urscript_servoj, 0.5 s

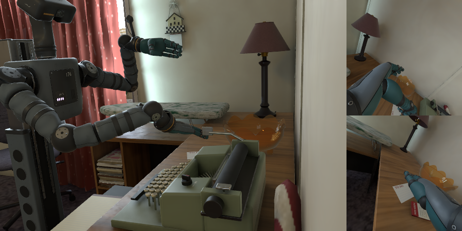R joints 53 8 -45 69 67 -62 -23, 517 84 42, -5 25 -97, 49 85 20, 28, tips 55 104 75, 26 140 101, 5 154 102, -18 145 97, -39 121 87. L joints 30 67 21 140 62 -83 109, 420 242 384, 68 -63 -37, -70 -71 -9, 96, tips 15 12 123, 21 -106 124, 4 -106 125, -13 -107 122, -28 -104 102. Torso joints 602. Camera 871 -826 374, -37 90 -21, 93 37 -7
servoj([0.9197, 0.1420, -0.7900, 1.2026, 1.1715, -1.0903, -0.3939]) # right
rq_move(180) # right
set_thumb([0.055, 0.104, 0.075]) # right
set_index([0.026, 0.140, 0.101]) # right
set_middle([0.005, 0.154, 0.102]) # right
set_ring([-0.018, 0.145, 0.097]) # right
set_little([-0.039, 0.121, 0.087]) # right
servoj([0.5321, 1.1704, 0.3583, 2.4377, 1.0882, -1.4415, 1.9045]) # left
rq_move(0) # left
set_thumb([0.015, 0.012, 0.123]) # left
set_index([0.021, -0.106, 0.124]) # left
set_middle([0.004, -0.106, 0.125]) # left
set_ring([-0.013, -0.107, 0.122]) # left
set_little([-0.028, -0.104, 0.102]) # left
set_torso([0.602])

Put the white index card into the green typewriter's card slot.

servoj([0.8864, 0.0361, -0.7959, 0.9445, 1.1922, -0.9583, -0.5935]) # right
set_index([0.026, 0.143, 0.097]) # right
set_middle([0.005, 0.153, 0.102]) # right
set_little([-0.040, 0.123, 0.085]) # right
servoj([0.5334, 1.1713, 0.3572, 2.4388, 1.0884, -1.4416, 1.9060]) # left
